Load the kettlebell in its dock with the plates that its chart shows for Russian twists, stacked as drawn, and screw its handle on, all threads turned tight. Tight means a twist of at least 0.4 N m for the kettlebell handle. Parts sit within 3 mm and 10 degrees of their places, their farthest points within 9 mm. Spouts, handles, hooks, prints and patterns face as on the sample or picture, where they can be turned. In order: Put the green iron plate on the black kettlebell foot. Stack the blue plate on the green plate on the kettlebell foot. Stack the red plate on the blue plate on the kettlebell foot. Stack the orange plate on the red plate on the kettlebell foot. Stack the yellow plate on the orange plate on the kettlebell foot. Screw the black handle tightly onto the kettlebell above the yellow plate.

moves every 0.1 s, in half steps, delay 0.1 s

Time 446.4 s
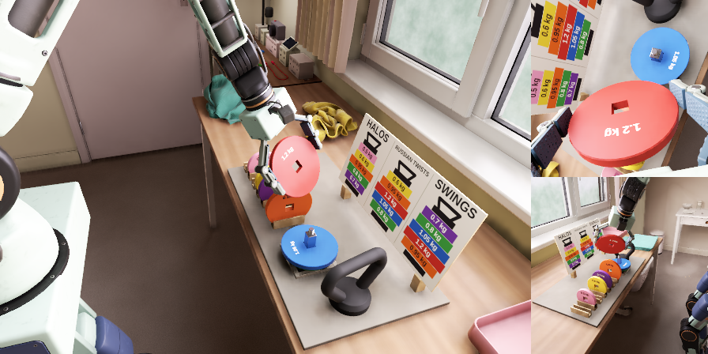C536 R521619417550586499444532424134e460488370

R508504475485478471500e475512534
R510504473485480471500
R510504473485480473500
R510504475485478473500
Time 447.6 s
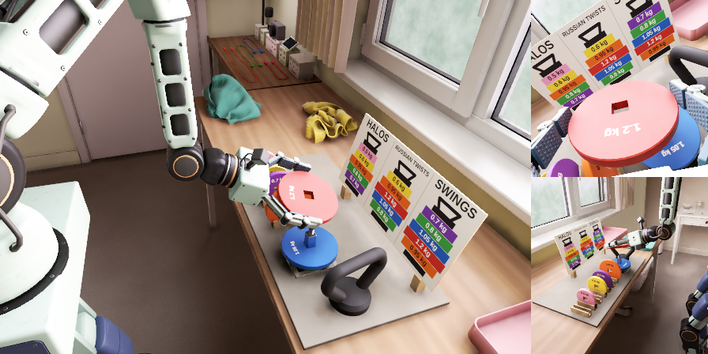C536 R527626402590540516509518402134e456508394

R508512477485480473500
R508522477486480475500
R506532479488482475500
R503534486492488483500
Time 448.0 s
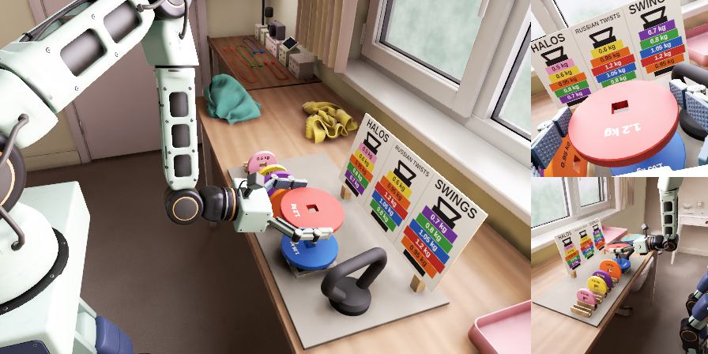C536 R529631397593524527527504404134e458527402

R499530494497496492500
R500512498
hold
hold
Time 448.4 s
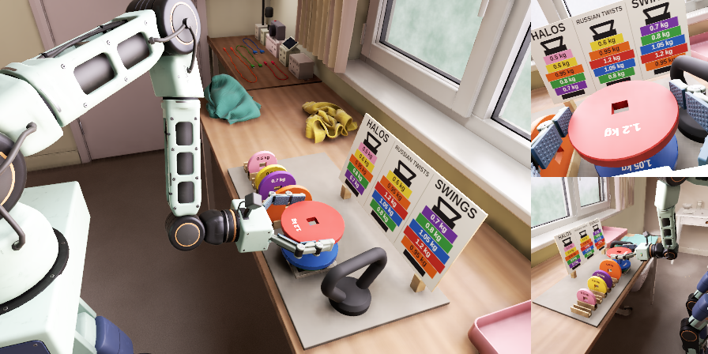C536 R530637396593519530531500405134e459541406

hold
R498508498498500498500
R498522498
R498536498
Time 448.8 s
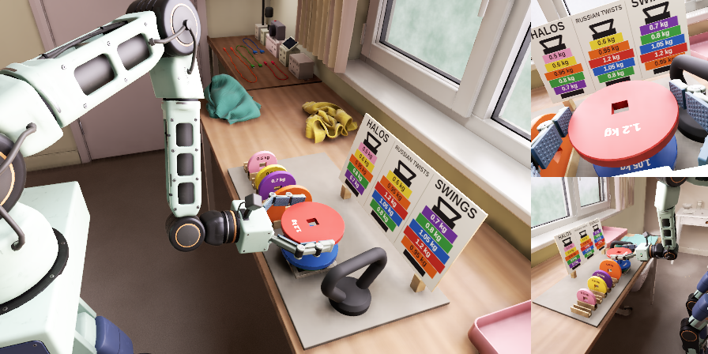C536 R530639396593519530530499405134e459542406

R498540500
R498544498
R498542498
R498528498
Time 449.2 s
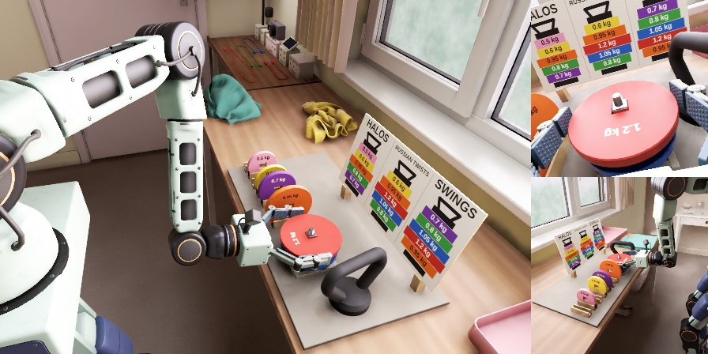C536 R530650396594519530530499405134e460555406

R498514500500500500510
hold
hold
hold
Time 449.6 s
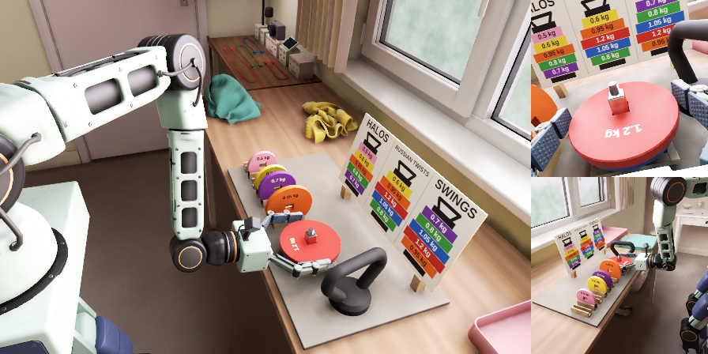C536 R530652396594518530530499405138e460557406

hold
hold
hold
R500484500
R500464500500500500493
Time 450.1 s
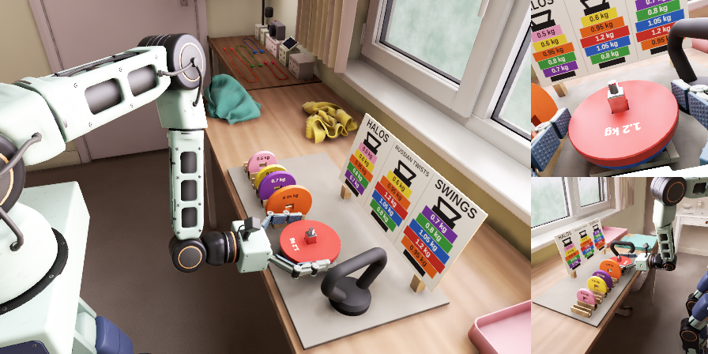C536 R530652396594519530530499405138e460556406

R500434502502502502500
R498416504503506508500
R497424510507512515500
R495442514512518523500
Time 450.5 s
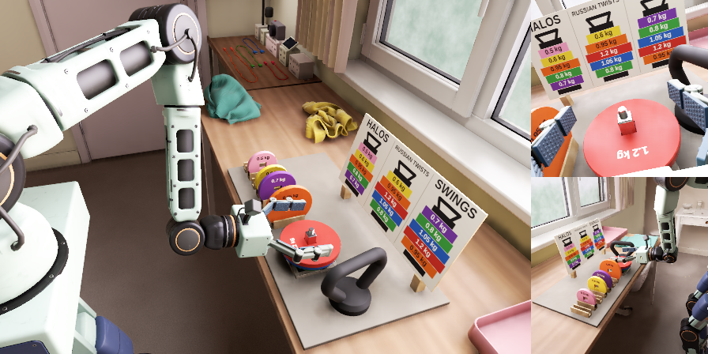C536 R529639396594521528529501404131e459542406

R495466514515522527500
R493484515515522529500
R494492517515524529500
R495496514515524529500
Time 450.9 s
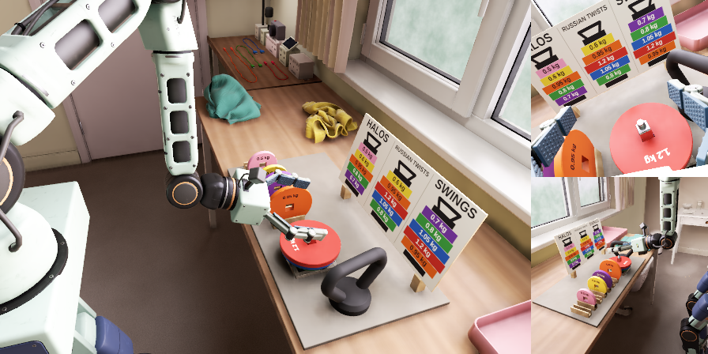C536 R528631400591539515510517402131e458514396

R494498517515522529500
R493498515515522529500
R493498515515522529500
R494498517515522529500
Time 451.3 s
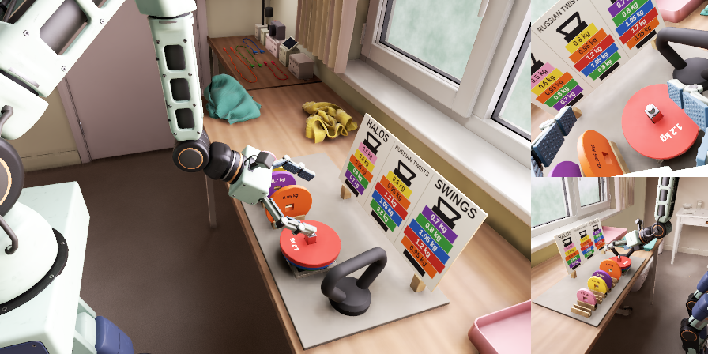C536 R526630403582556505488527405131e459503388

R493498515513520529500
R493498515513522529500
R493498515515522527500
R492498517515522529500
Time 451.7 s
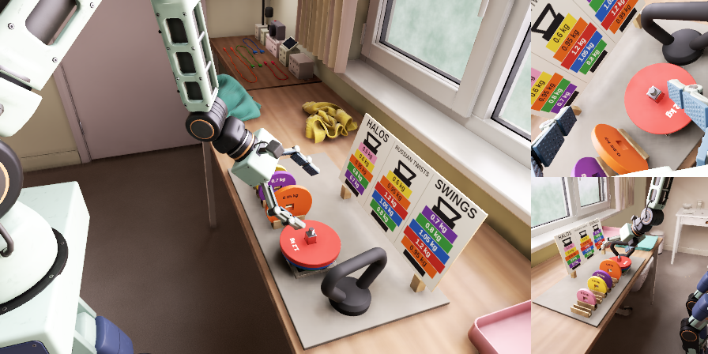C536 R525630406569572499466532412131e459496381

R491500515515522529500
R494498517515522529500
R491498515515522529500
R491498515515522529500
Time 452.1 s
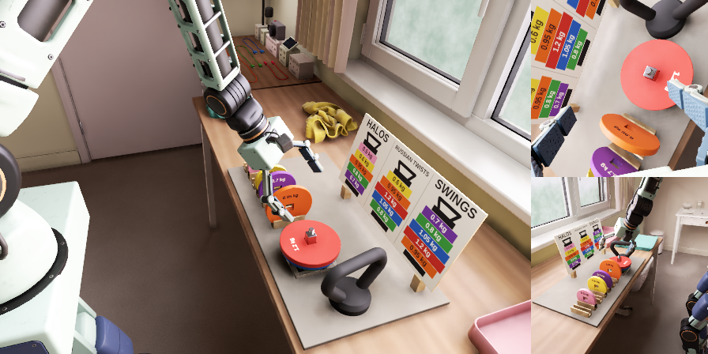C536 R523629410552585498445532423131e463493375

R491498515515522529500
R491498515515522531500
R492498517515522531500
R492498517515522529500
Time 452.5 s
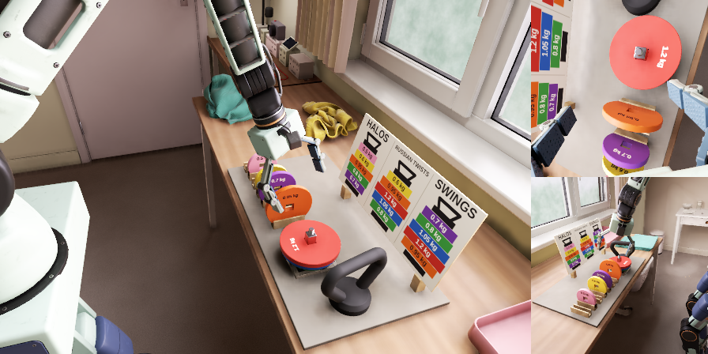C536 R522629413535594500429527435131e471493367

R490498517515522529500
R490498517515522529500
R492500517515522529500
R492504517515522529500
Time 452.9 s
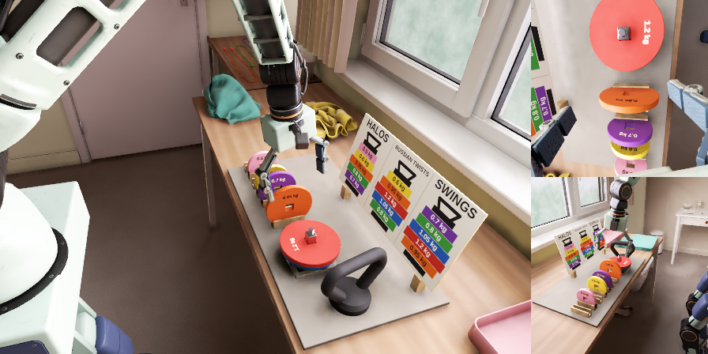C536 R520628417515599507414517451131e481497357

R493510515515520527500
R495518513514518523500
R495524509510512517500
R496524504505506510500
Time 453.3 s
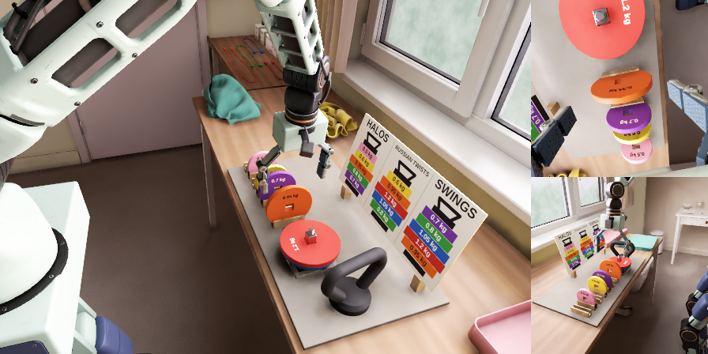C536 R518630420498599516406503466131e490504350

R498516502
hold
hold
R500500500
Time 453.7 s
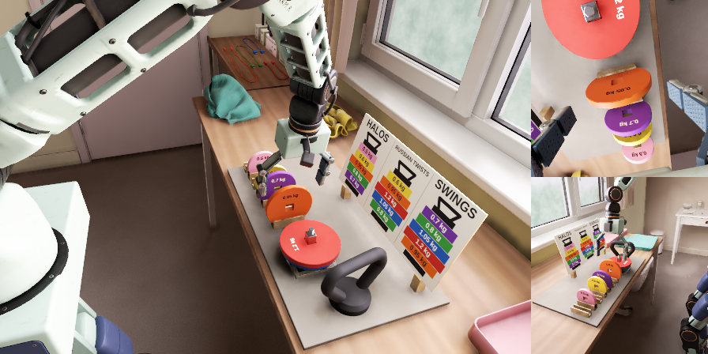C536 R518634421494598518405500469131e493508349

R500504500
R500524500
R500546500
R500566500
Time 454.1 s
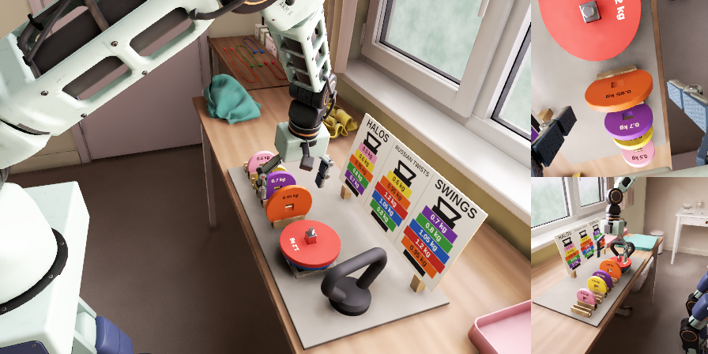C536 R518639421494598518405500469131e494511351

R500572500
R500558500
R502530500
R500510500
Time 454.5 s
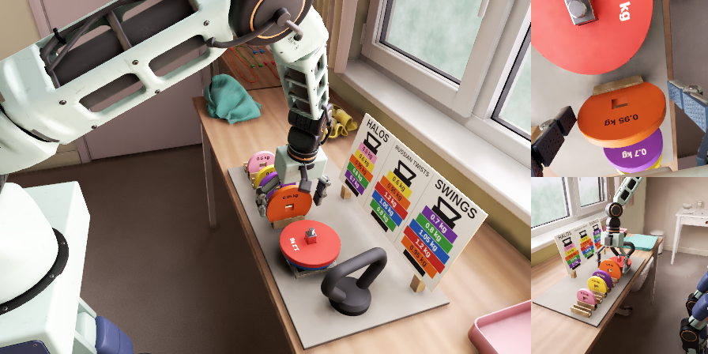C536 R518651421494598518405500469131e497518354

hold
R500500500
R500500500500502500474
hold
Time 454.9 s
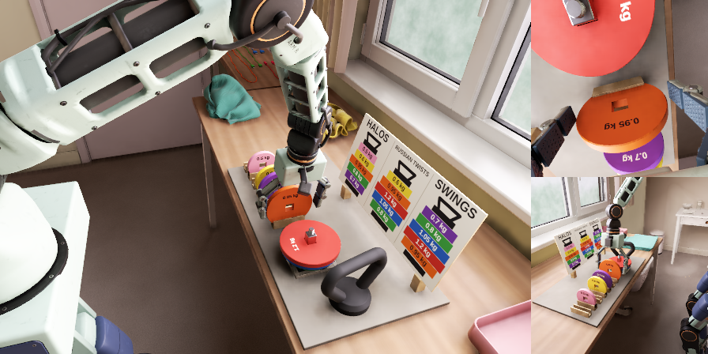C536 R518651421494598518405500469130e497518354

hold
hold
hold
hold
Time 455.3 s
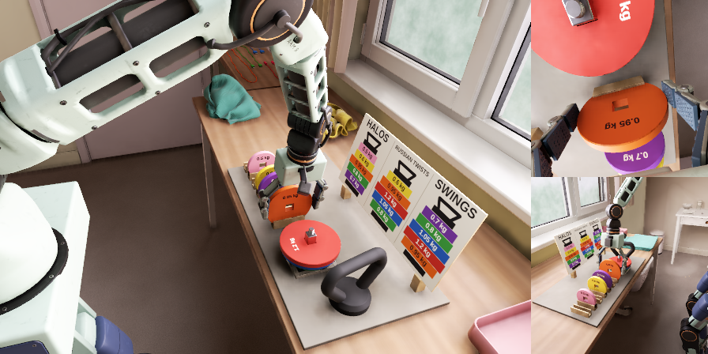C536 R518651421494598518405500469119e497518354

hold
hold
R498484500
R498462500
R502422500500496496500
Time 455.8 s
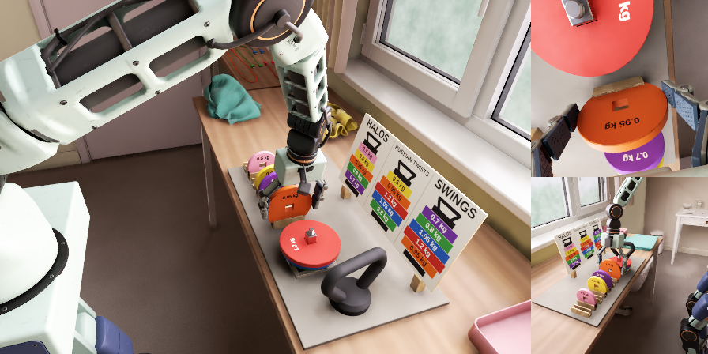C536 R518650421494598518405500470118e496516354

R504394496497494492500
R505404489493488485500
R507432485488480477500
R506464483485478473500
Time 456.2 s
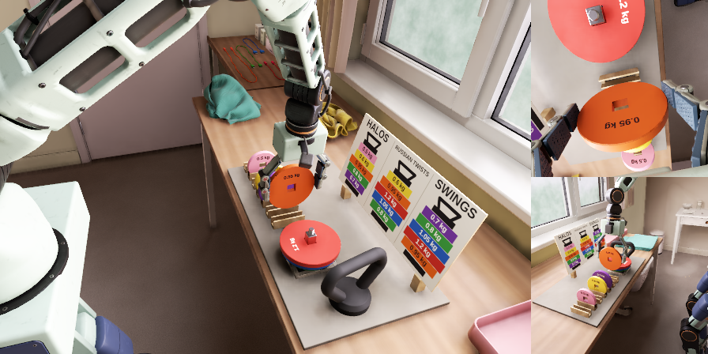C536 R518633420500599515407505464118e490504352

R508478483485478471500
R506488483487478471500
R506490483487476471500
R506494481485478471500e454484541
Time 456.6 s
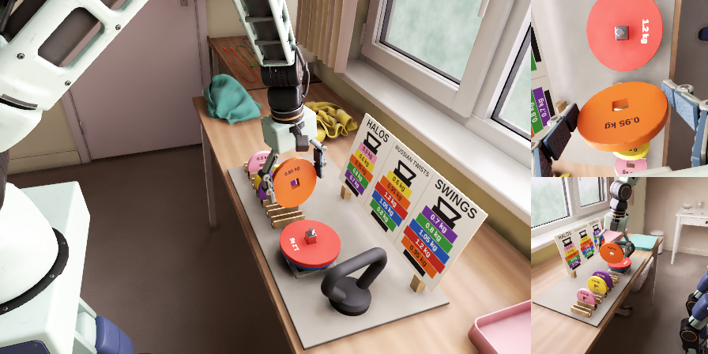C536 R520629416521598505418521446118e476495362

R506494481485478471500e452488545
R506494483485478473500
R506492483485478473500
R506494481485478471500
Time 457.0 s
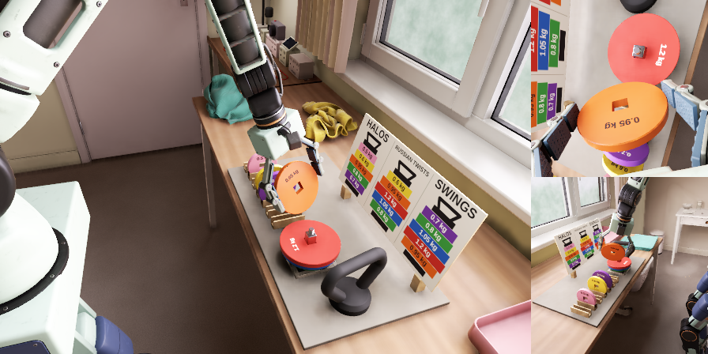C536 R522629412541591500434530431118e465492372

R506496481485478471500
R504494482485478473500
R506494479485478471500
R506494481485478471500
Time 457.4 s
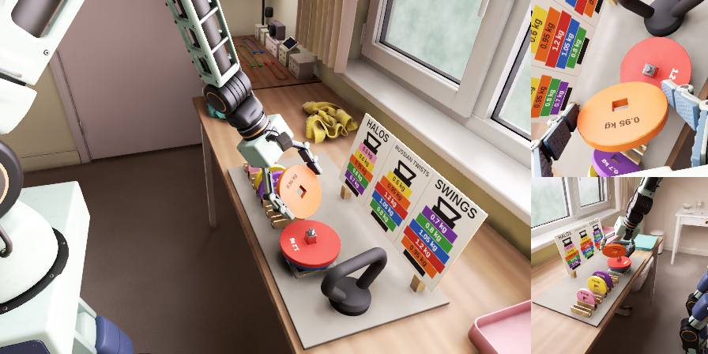C536 R523629408560580499454533417118e455494381

R506494483485478471500
R506496481485478471500
R504494484485478473500
R504494484485478473500
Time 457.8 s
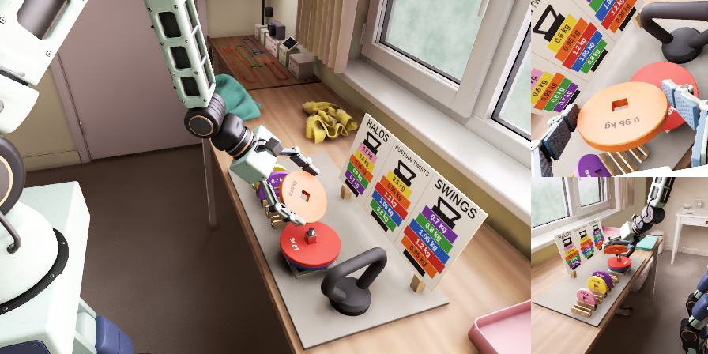C536 R525629405576565503477531408118e454499387

R506494483485480471500
R504496482485480471500
R504494484485478473500
R504492484485478473500
